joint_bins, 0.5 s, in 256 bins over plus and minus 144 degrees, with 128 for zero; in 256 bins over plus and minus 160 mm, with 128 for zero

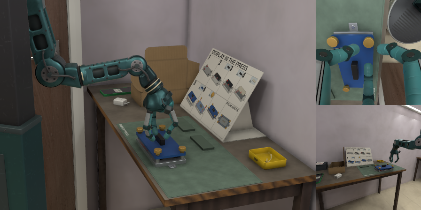R joints 67 5 95 -12 -62 -160, 215 -377 115, 1 -1 -100, -8 100 -1, 37, tips 0 -27 152, 23 13 153, -23 13 152. Torso joints 836. Base. Camera -1162 -755 731, 91 25 -34, 27 -96 2

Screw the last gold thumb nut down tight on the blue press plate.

129 128 127 130 129 124 63 128 128 128 128 128 128 128 128 128 128 128 128 128
